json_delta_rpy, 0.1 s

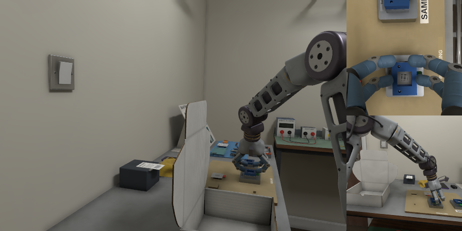R 575 -515 47, 0 -40 -92, -100 0 0, 17, tips 18 -19 129, 18 13 128, -18 26 129, -18 -26 129. Camera 556 549 360, 31 -95 -10, -95 -31 2

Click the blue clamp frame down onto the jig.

{"arm": {"position": {"x": 0.2, "y": -0.1, "z": 2.1}, "grip": 0.14}}
